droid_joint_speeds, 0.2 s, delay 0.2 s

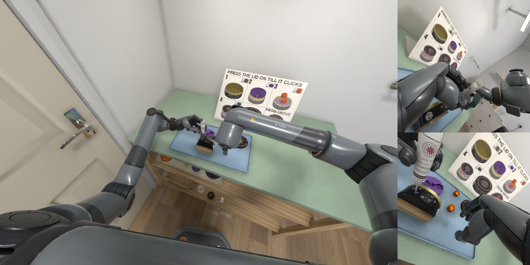R joints 59 48 -64 112 -142 95 -92, 495 -75 883, -6 -7 -100, 95 -32 -3, 36, tips 17 21 124, 26 73 125, 6 73 124, -13 40 67. L joints 21 14 1 83 106 -86 15, 530 55 961, -60 -80 5, -80 60 -1, 14, tips 17 -30 123, 25 -61 125, 6 -60 124, -14 -43 57. Torso joints 649. Base. Camera 128 11 1401, 65 9 -75, 14 -99 0

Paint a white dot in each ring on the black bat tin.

[0.00, 0.00, 0.00, 0.00, 0.00, 0.00, 0.00, 0.62, 0.000, 0.000, 0.000, 0.000, 0.000, 0.000, 0.000, 0.000, 0.000, 0.000, 0.000, 0.000, 0.01, 0.00, 0.00, -0.04, 0.00, -0.01, -0.03, 0.99, 0.000, 0.000, 0.000, 0.000, 0.000, 0.000, 0.000, 0.000, 0.000, 0.000, 0.000, 0.000, 0.000, 0.000, 0.000, 0.00]
